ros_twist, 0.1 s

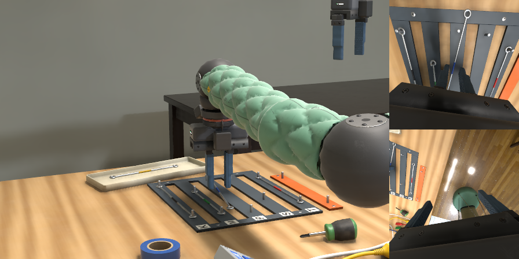R 634 97 1129, 0 0 -100, 0 -100 0, 110. L 776 413 885, 1 0 -100, -70 -71 0, 24. Camera 91 1450 1262, 57 -79 -21, -81 -58 -2

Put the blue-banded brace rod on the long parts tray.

right_twist: {linear: {x: 0.000, y: 0.000, z: 0.000}, angular: {x: 0.00, y: 0.00, z: 0.00}}
right_gripper: {position: 0.110}
left_twist: {linear: {x: -0.002, y: -0.001, z: -0.028}, angular: {x: 0.00, y: 0.00, z: 0.00}}
left_gripper: {position: 0.024}
